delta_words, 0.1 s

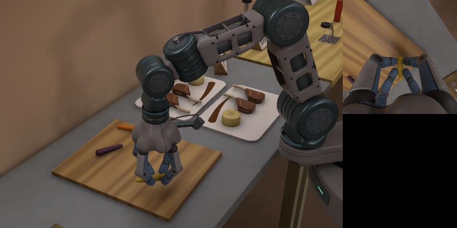R -39 702 864, -1 100 0, -59 0 -81, 25, tips 0 -22 157, 23 0 158, 0 22 157, -20 0 157. Base. Camera 772, 0 53 85, 100 1 0

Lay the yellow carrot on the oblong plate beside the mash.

R right 19 up 2 away 19 cw 9 close 15t500502499i496500498m500498500r503500499
